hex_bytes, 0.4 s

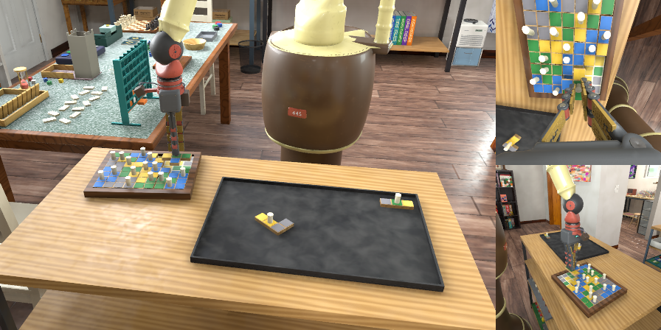R -200 585 1092, 0 100 0, -6 0 100, 11. Camera 668, 0 51 86, 100 0 0

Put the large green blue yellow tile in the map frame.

7FF7EE92580C7FD800FF4
